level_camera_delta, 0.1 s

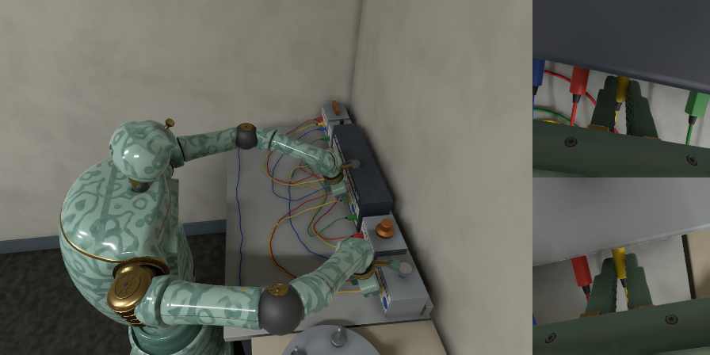R 252 935 499, 38 92 2, 7 -1 -100, 11. L 229 936 861, 37 93 3, 7 0 -100, 11. Base. Camera 989, -5 68 73, 100 7 0

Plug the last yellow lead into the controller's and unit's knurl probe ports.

R500500500500500499489 L501500501500500499489 B500500500
